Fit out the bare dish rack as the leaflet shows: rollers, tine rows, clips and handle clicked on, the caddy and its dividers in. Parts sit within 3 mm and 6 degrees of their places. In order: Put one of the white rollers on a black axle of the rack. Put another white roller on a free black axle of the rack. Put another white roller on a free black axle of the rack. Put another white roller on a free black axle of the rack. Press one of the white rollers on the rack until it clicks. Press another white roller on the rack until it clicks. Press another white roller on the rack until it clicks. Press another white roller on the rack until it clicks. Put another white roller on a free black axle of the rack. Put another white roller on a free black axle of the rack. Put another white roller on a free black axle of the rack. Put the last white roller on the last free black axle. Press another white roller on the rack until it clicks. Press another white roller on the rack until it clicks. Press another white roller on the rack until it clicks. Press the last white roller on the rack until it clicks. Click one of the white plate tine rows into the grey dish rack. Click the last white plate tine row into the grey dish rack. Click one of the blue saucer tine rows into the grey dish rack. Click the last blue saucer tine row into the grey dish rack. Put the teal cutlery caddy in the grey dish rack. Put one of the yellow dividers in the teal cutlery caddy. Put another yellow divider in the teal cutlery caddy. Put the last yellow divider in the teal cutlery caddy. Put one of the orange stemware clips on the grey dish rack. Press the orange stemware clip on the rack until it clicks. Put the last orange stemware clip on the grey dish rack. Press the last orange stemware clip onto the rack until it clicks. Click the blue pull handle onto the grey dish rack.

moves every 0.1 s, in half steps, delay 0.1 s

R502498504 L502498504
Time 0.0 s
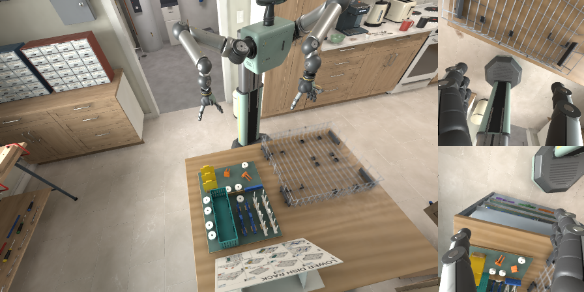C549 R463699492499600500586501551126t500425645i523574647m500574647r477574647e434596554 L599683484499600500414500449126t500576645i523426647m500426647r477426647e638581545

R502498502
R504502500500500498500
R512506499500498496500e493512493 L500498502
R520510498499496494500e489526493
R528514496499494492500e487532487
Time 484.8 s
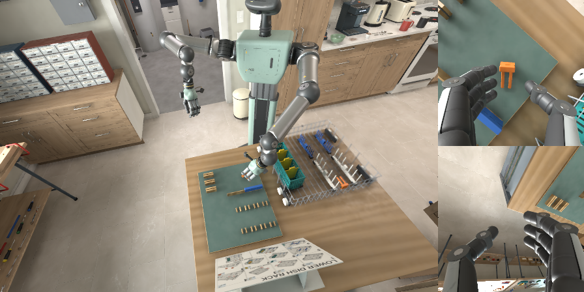C549 R438680476490596473566486426040t500470645i523528646m500528647r477528647e411608560 L518734404468590529567500575044t500531645i523470646m500470646r477470647e586638441

hold
hold
L501500502
hold
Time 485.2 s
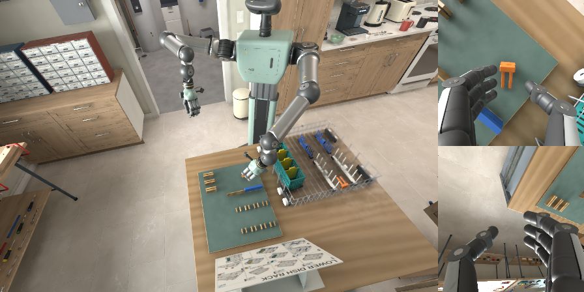C549 R438680476491596473566486426040t500470645i523528646m500528647r477528647e411608560 L518734404468590529566500575044t500531645i523470646m500470646r477470647e586638441

hold
hold
hold
L491508507
L479518512
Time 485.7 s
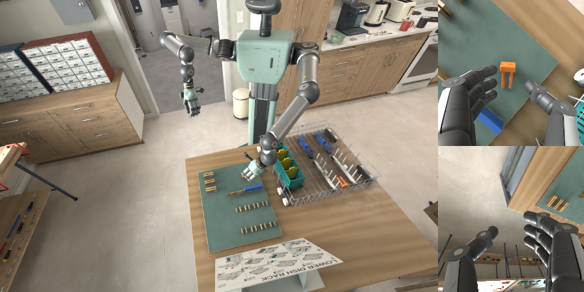C549 R438680476491596473566486426040t500470645i523528646m500528647r477528647e411608560 L518734404468590529566500575044t500531645i523470646m500470646r477470647e586638441

L477530516
L483534513
L490532513498498501500
L494524512
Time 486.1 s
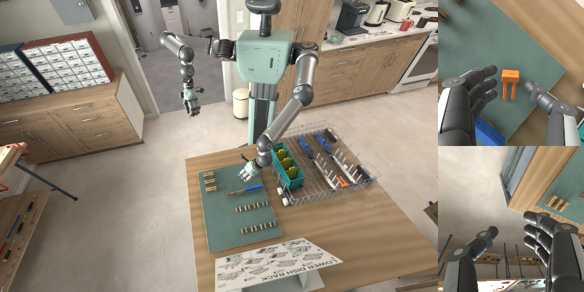C549 R438680476491596473566486426040t500470645i523528646m500528647r477528647e411608560 L512741407468590529566500575044t500531645i523470646m500470646r477470647e580644443

L501512507
hold
hold
hold
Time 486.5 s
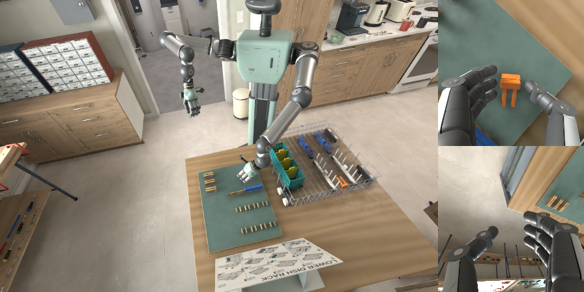C549 R438680476491596473566486426040t500470645i523528646m500528647r477528647e411608560 L512744407467590529566500575044t500531645i523470646m500470646r477470647e580645444

hold
hold
hold
L504496502
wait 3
Lt500496500i500503500m500503500r500503500
L504496505t500495500i500505500m500505500r500505500
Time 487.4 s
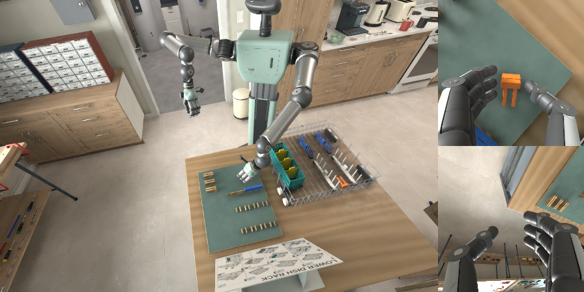C549 R438680476491596473566486426040t500470645i523528646m500528647r477528647e411608560 L512744407467590529566500575043t500531645i523470646m500470646r477471647e580645444

L504498505t500495500r500505500
Lt500495500i500504500m500504500r500505500
L502500503t500495500i500504500m500504500r500505500
Lt500496500i500504500m500504500r500504500
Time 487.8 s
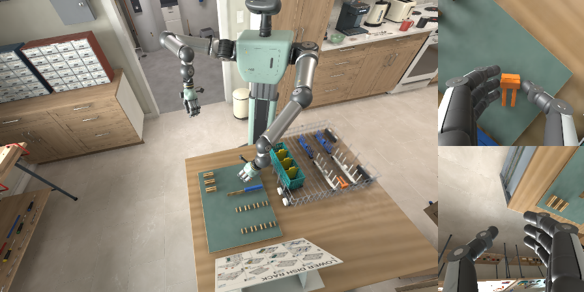C549 R438680476491596473566486426040t500470645i523528646m500528647r477528647e411608560 L512744407467590528566500575032t500525645i523476646m500476646r477477647e580645444

Lt500496499i500501500m500501500r500502500
L504494502t500487495i500505498m500506498r500506498
L509480498t500479491i500510497m500511497r500510497
L514460495m500513496
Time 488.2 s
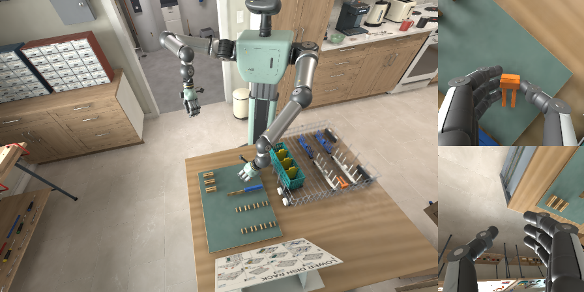C549 R438680476491596473566486426040t500470645i523528646m500528647r477528647e411608560 L512742407467590528566500575027t500520643i523482645m500475647r477480646e581644443

L512434496t500483494m500515496r500510497
L509412498t500486496i500502500
L506396501t500488496i500500501m500515496r500509497e517434492
L504392502t500490497i500498501m500511497r500508498e512432499
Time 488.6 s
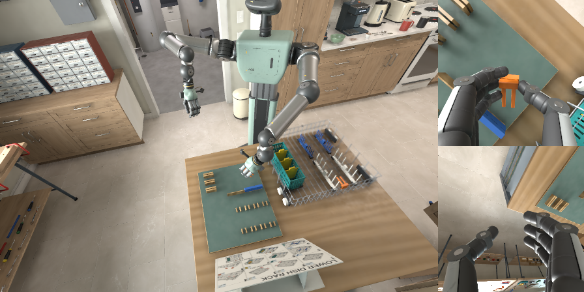C549 R438680476491596473566486426040t500470645i523528646m500528647r477528647e411608560 L513728406467590528566501575027t500519644i523487644m500475647r477480646e585637441

L504406505t500492498i500497501m500509498r500505499e505444504
L502424503t500495498i500496501m500508498r500504499
L502458503t500496499i500496501m500507498r500503499
Lt500497499i500496501
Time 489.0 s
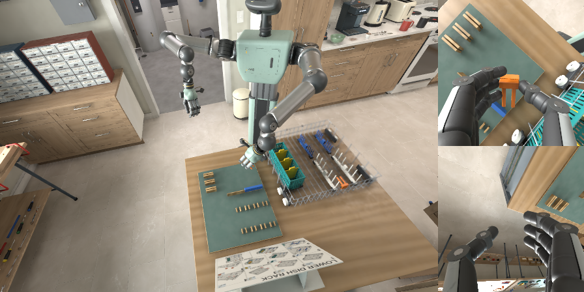C549 R438680476491596473566486426040t500470645i523528646m500528647r477528647e411608560 L513709406467590528566501575028t500520644i523483645m500475647r477480646e589622441

Lt500497499m500508498
hold
Lt500495498m500508498
Lt500493498i500501500m500508498r500503499
L513496497498506501500t500491497i500502499r500504499
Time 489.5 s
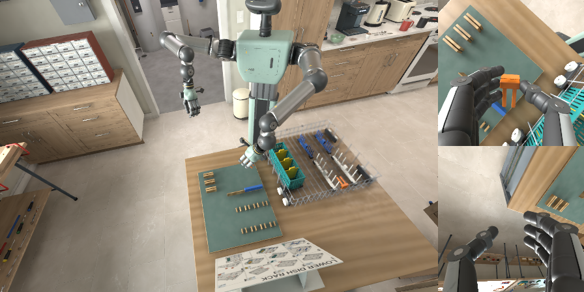C549 R438680476491596473566486426040t500470645i523528646m500528647r477528647e411608560 L513709406467590529566500575028t500522644i523481646m500476647r477480646e589622441

L527494486492516503500m500509498
L543492474485528507500r500505499
L558492467481538508500i500501500
L572488459476548508500
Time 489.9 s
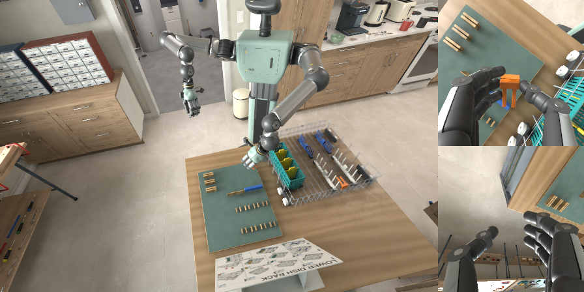C549 R438680476491596473566486426040t500470645i523528646m500528647r477528647e411608560 L520708402469591526577508564027t500521644i523483645m500476647r477480646e593619441

L583486453471556512500
L589486449470560513500
L592486446467560513500t500493498i500499500r500503499e543488500
L594486448467562510500e542502498
